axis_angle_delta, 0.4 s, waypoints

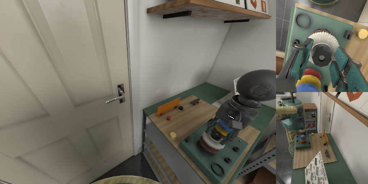R 495 -115 203, 0 1 -100, 46 89 1, 44. Camera 125 47 561, 70 45 -56, 54 -84 0

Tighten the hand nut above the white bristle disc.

position: 0.0 0.1 0.0; rotation: -0.01 -0.01 1.00 48.3
